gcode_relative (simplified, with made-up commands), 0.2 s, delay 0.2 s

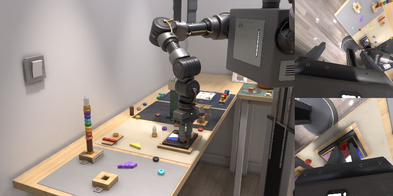R 385 33 39, 0 0 -100, 84 55 0, 32. L 495 319 518, 0 0 -100, 0 -100 0, 110. Base. Camera 732 1073 542, -17 -94 -29, -98 18 -1

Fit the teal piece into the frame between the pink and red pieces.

T1 G91 G1 X1.7 Y-4.7 Z18.1 A0.0 B0.1 C-0.7 S32.1
